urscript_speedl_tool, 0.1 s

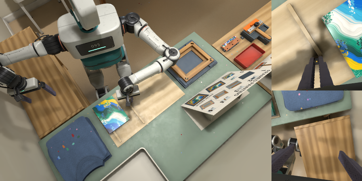R -566 820 302, 0 100 0, -96 0 -29, 128. L -88 992 330, 0 100 0, -97 0 -25, 12. Base. Camera 1027, -5 93 37, 100 5 0

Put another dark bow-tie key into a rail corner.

speedl(in_tool([0.000, 0.000, 0.000, 0.00, 0.00, 0.00]), a=5) # right
rq_move(0) # right
speedl(in_tool([-0.028, -0.042, -0.171, 0.00, -0.01, 0.04]), a=5) # left
rq_move(255) # left
set_base([0.000, 0.000, 0.00])
